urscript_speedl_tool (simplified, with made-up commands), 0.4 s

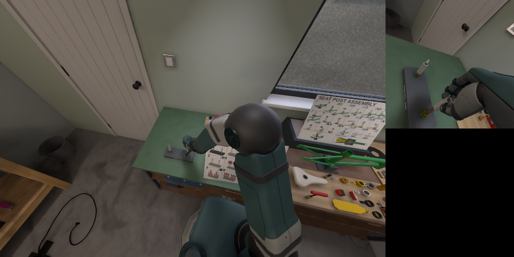R -31 712 404, -2 100 5, -46 -5 89, 8, tips 15 36 124, 24 58 125, 7 60 125. Base. Head 25 52. Camera 858, 0 79 62, 100 0 0

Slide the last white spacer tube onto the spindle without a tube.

speedl(in_tool([0.001, -0.003, 0.082, 0.00, 0.00, 0.00]), a=5)
rq_move(255)
set_thumb([0.000, 0.000, 0.000])
set_index([0.000, 0.000, 0.000])
set_middle([0.000, 0.000, 0.000])
set_base([0.000, 0.000, 0.000])
set_head([0.00, 0.00])
